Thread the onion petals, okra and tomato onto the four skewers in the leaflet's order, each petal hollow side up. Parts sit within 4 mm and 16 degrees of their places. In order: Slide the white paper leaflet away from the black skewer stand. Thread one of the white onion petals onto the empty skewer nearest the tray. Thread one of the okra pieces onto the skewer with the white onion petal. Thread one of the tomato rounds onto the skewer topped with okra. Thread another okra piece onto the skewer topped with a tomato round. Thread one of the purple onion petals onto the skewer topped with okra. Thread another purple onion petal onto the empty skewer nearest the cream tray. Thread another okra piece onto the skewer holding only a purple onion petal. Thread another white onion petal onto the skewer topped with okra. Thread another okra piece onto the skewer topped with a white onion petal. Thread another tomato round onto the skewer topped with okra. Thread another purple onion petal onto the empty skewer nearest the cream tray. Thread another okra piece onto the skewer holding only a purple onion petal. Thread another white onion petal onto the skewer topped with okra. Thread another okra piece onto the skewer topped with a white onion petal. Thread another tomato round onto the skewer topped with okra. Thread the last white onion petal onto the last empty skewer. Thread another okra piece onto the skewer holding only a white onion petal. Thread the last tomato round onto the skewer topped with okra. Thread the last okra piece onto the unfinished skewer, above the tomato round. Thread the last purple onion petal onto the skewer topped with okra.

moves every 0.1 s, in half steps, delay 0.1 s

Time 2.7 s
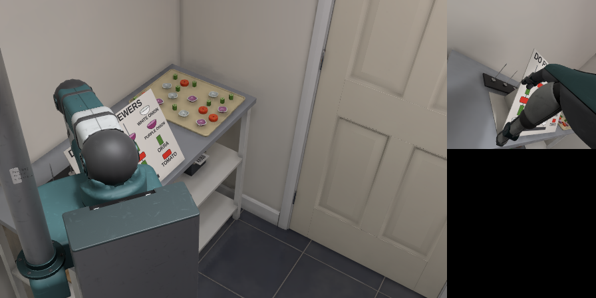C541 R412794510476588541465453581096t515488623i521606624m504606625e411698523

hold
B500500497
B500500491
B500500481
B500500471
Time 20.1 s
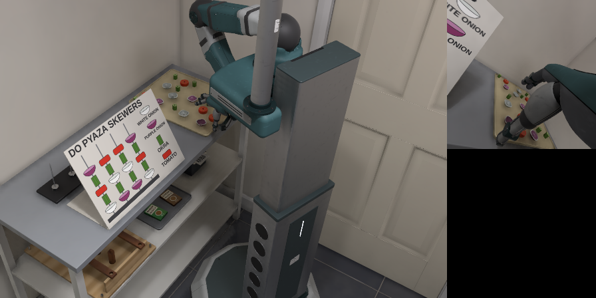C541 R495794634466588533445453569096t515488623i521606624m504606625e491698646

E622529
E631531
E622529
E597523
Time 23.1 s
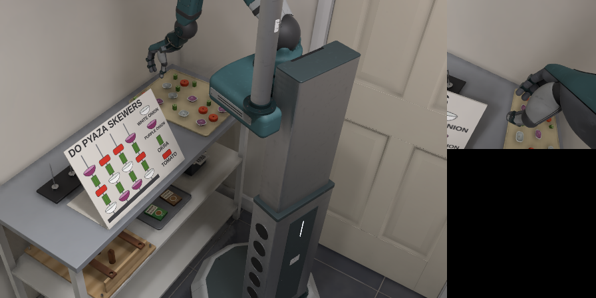C541 R448755645493599487431505572035t515522625i521572625m504572625e497618618

R438438437485486481500
R438438431484486479500
R438436429485486478500
R439436424486486476500
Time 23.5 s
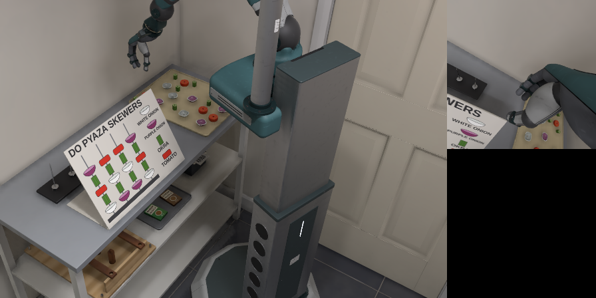C541 R436742633508597476426522564036t515521625i521572625m504572625e499612607

R442436421488488478500
R445438419489488476500
R447440416491488475500
R449446417491488475500
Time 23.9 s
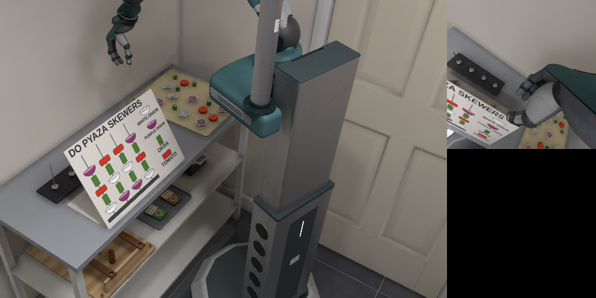C541 R424728617527591469425540554036t515521625i521572625m504572625e498611600

R450452418493490475500
R459466429494492478500
R467480445496494480500
R479496464498496487500
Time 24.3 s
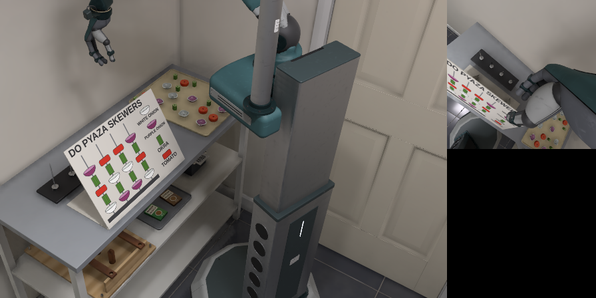C541 R415718601544583467430555546036t515521625i521572625m504572625e491615594

R488508481498498493500
R496508493
R499504499
hold
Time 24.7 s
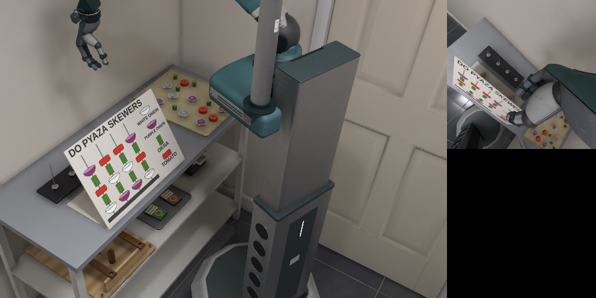C541 R412718595550580467433560543036t515521625i521572625m504572625e486619592

hold
hold
R500506500e500508500
R500516500e500518500
R500530500e500530500
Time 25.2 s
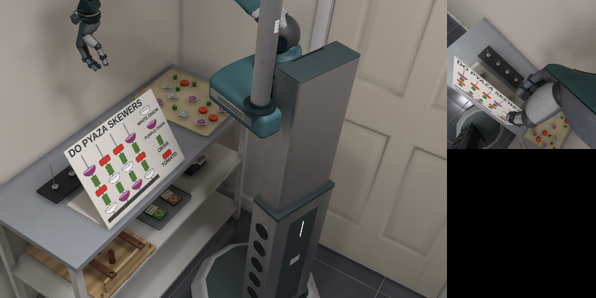C541 R412719595550580467433560544036t515521625i521572625m504572625e486619592

R500540500e499540501
R500552500e497548500
R500556500e496550502
R501550501e497546500
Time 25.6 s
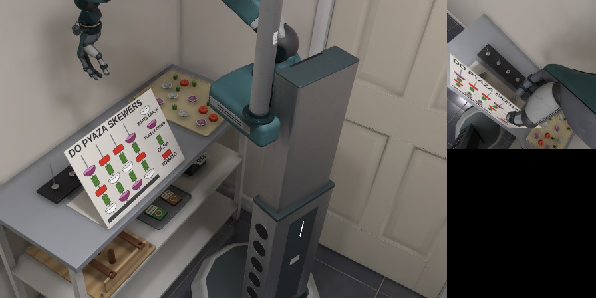C541 R412728595550580467433560544036t515521625i521572625m504572625e486627592

R501542501e500542500
R501540501e500542500
R501542499e500544500
R500544500e500544500
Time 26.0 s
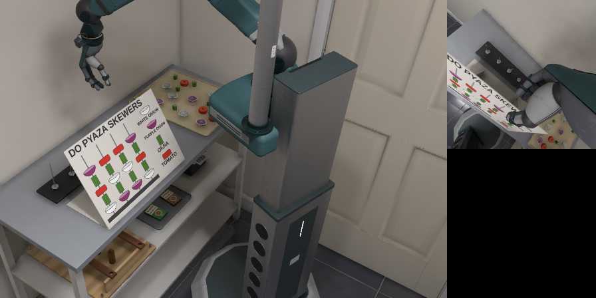C541 R412738595550580467433560544036t515521625i521572625m504572625e485637592

R500544500e500544500
R500542500e500544500
R500542500e500544500
R500542500e500544500
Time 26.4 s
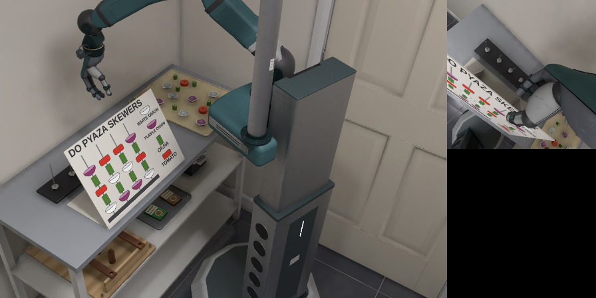C541 R412747595550580467433560544036t515521625i521572625m504572625e485646592

R500544500e500544500
R501542501e500544500
R501540501e500544500
R500534500e503542500
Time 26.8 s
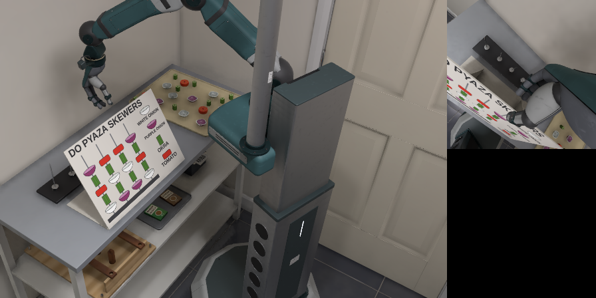C541 R412756595550580467433560544036t515521625i521572625m504572625e485655592

R500524500e503530500
hold
hold
hold
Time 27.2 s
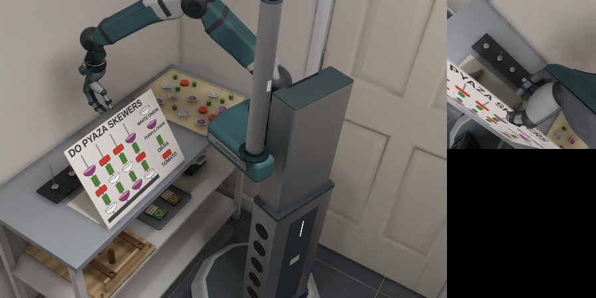C541 R412760595550580467433560544036t515521625i521572625m504572625e486661592

hold
R505510494t500506500i500495500m500495500
R510522490499502499500
R516536485t500506500i500495500m500495500
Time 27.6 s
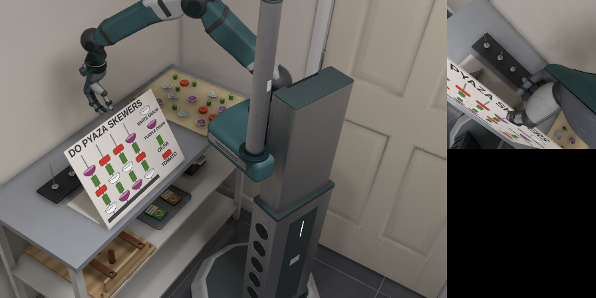C541 R413761595550580467433560544031t515524625i521570625m504570625e486661592

R522548482500500500500t500505500i500495500m500495500
R528554482t500505500i500495500m500495500
R526552483500500500500t500505500i500495500m500495500
R524546486t500505500i500495500m500495500
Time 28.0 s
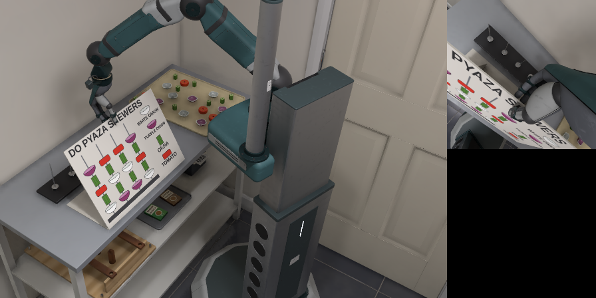C541 R418771591551580467433560544018t515530625i521564625m504563625e485662591

R519538488t500505500i500495500m500495500
R514526491t500505500i500495500m500495500
R508516494t500505500i500495500m500495500
Rt500505500i500495500m500495500
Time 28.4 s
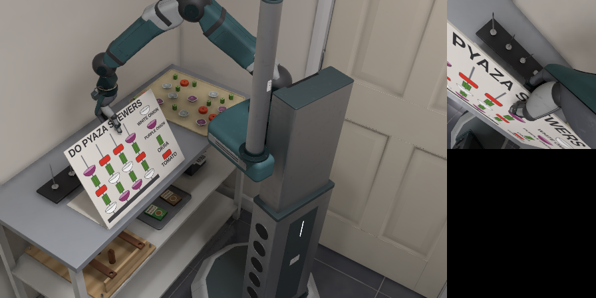C541 R421778589551580467434560544007t516536625i521558626m504558626e484663590

Rt500505500i500494500m500495500
Rt500501500i500497500m500499500
Rt500505498i500498499m500499499
Rt501509496i500496497m500498498
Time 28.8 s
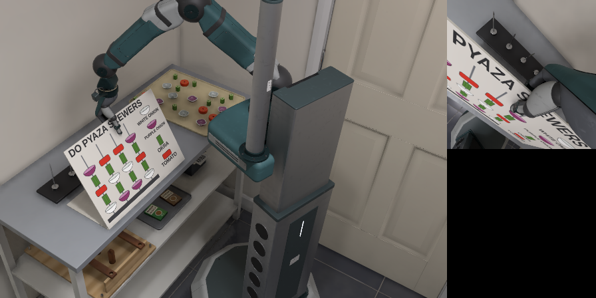C541 R421779589551580467434560544001t515538625i521554626m504554626e484663590

Rt501510496
Rt500510497i499494498m500496499
Rm500496498
hold
R504500501t501509497
R510498501
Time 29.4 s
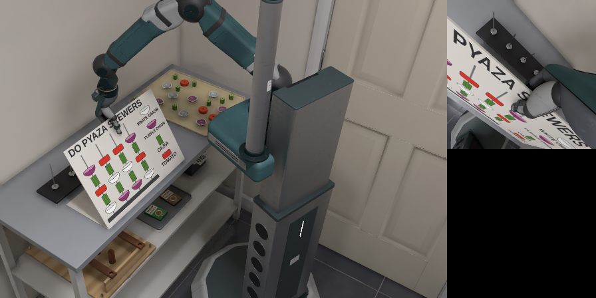C541 R421779589551580467433560544000t515540624i521553625m504554625e484663590

R518498501
R524498501
R528500502
R528500502
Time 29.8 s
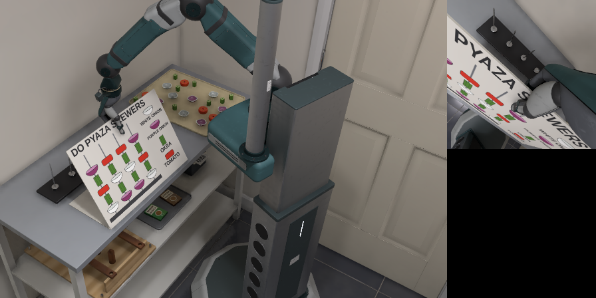C541 R424779589550580467433560544000t515540624i521554626m504554625e486661590

R527498500
R525498499
R520500499
R513500501
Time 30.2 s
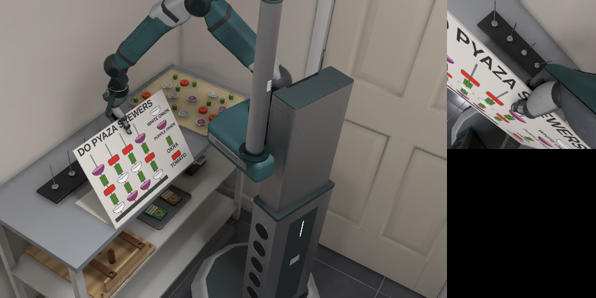C541 R430779589550580467434560544000t515540624i521554626m504554625e489658590

hold
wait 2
Rt500505499i500497499m500498500
R500498500t501500500i500500501m500499500
Rt500498500i500502500m500502500
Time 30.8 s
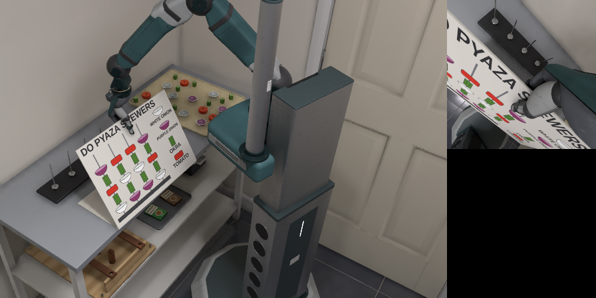C541 R431779589550580467434560544000t515539625i521554626m504554625e489658590

Rt500496499i500504499m500504499
Rt500490500i500511499m500510500
Rt500478500i500520499m500517500
Rt500473500i500524500m500521500
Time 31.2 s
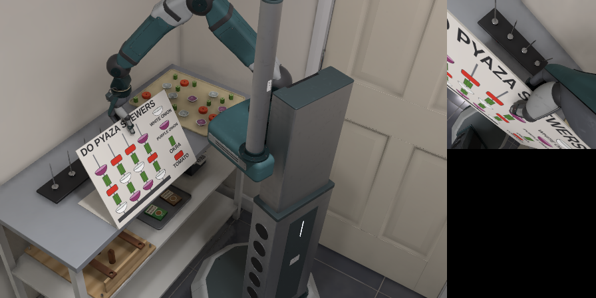C541 R432779589551580467434560544013t515533624i521561625m504561625e489658590

Ri500521500m500516500
Ri500512500m500514500
hold
hold
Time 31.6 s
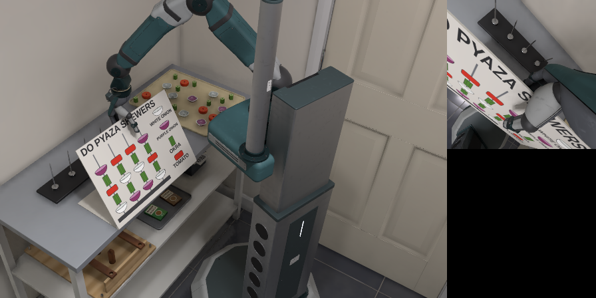C541 R431779589551580467434560544059t515509624i521585625m504582625e489658590

hold
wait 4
R499494501
R496488504
R490478507
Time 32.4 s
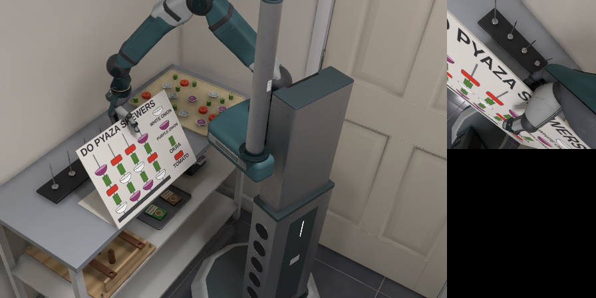C541 R431778589551580467434560544062t515508624i521585625m504585625e490658590

R485468510
R479456513
R475448518
R474444519
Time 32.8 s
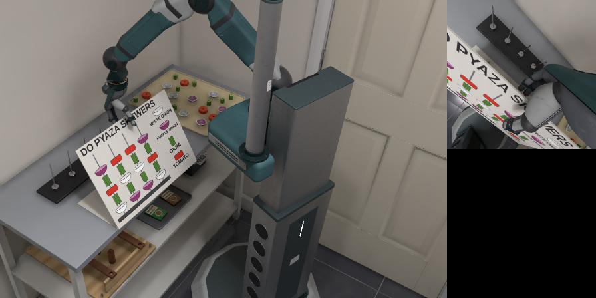C541 R428772591551580467433560544062t515508624i521585625m504585625e491656590

R472444518
R481452535500502503500
R497466568500504508500
R512474596502508513500
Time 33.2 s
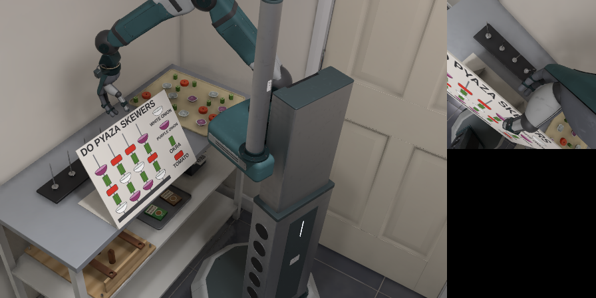C541 R423761596550580467433560544062t515508624i521585625m504585625e493655592

R522478608503510514500
R531480611505510513500
R537484610506510511500
R539490610506510511500
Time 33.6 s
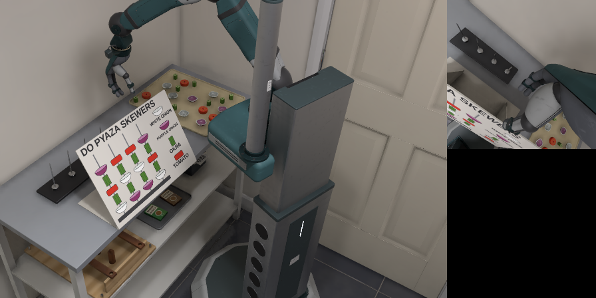C541 R427756617540585466431552550062t515508624i521585625m504585625e500651599

R544496612507510510500
R549508609507512510500
R553518604509512508500
R555530600509512508500
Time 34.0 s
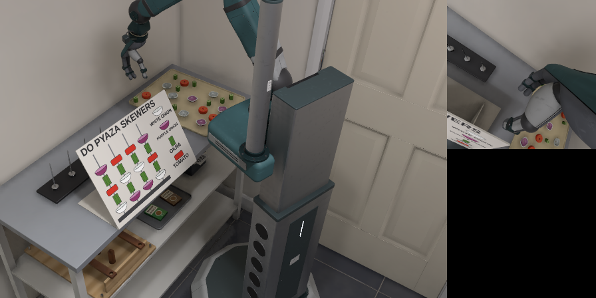C541 R435755640531589468432544558062t515508624i521585625m504585625e507649606

R554542597510510510500
R556556590512510508500
R554566583512510508500
R554576574513510509500
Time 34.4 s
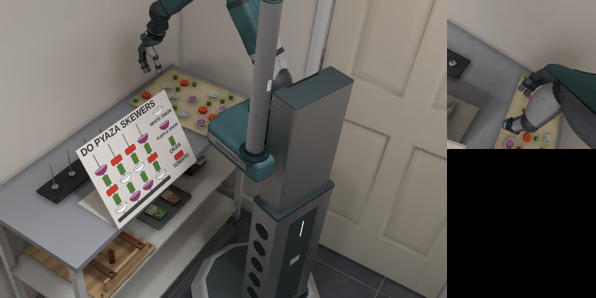C541 R446764659523593472435536567062t515508624i521585625m504585625e509650613

R553584566515510511500
R553590558515510511500
R553596549515508511500
R552600541517508511500
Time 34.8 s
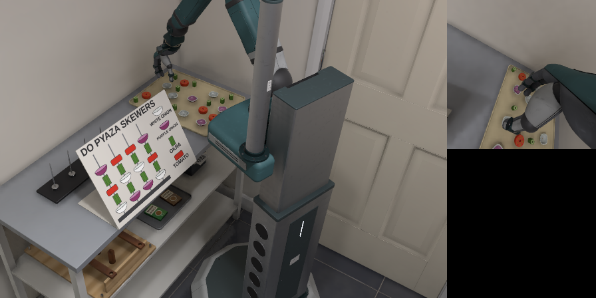C541 R456781673514597479438525574062t515508624i521585625m504585625e508656623

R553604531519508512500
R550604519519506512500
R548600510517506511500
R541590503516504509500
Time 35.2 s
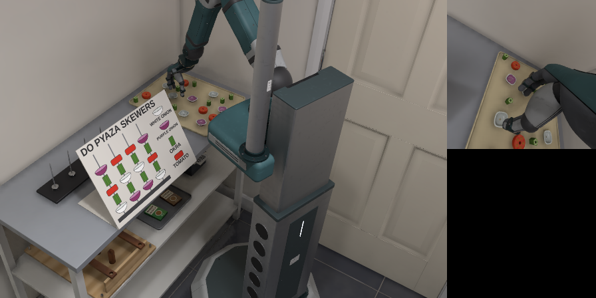C541 R466802680506599490441511580062t515508624i521585625m504585625e506667635

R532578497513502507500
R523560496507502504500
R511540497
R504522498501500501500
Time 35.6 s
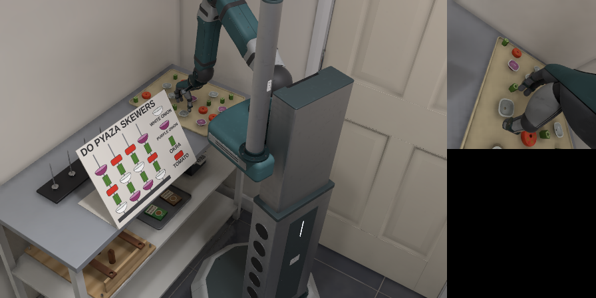C541 R472818681501600499443501582062t515508624i521585625m504585625e503679644

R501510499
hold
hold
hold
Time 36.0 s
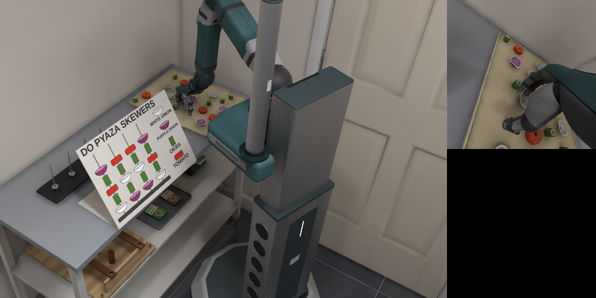C541 R473821681500600499443501582062t515508624i521585625m504585625e502682645

R502494513500502500500
R502490530500504500500
R505492551500508500500
R505498562501508501500
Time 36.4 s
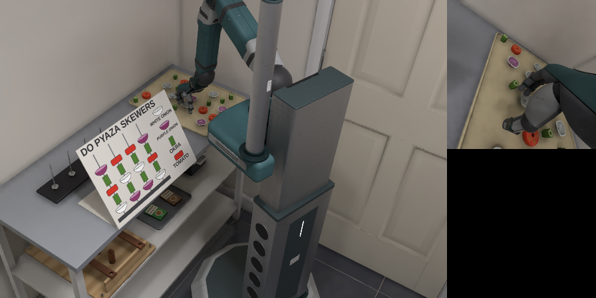C541 R473820683500600499444501583062t515508624i521585625m504585625e503681646

R505504554501506501500
R506508535500504500500
R503506517
hold
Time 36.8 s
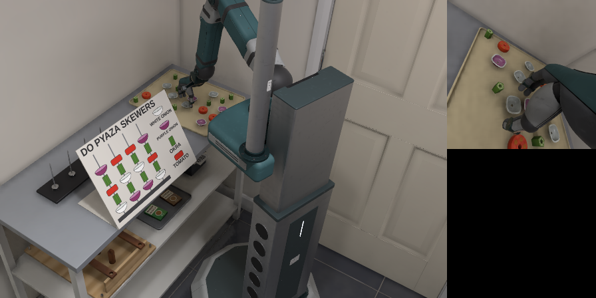C541 R474821694500600500448500585062t515508624i521585625m504585625e506684649

hold
hold
R499506507t500507500i500495500m500495500
R496516513
R498524514500502500500i500495500m500495500
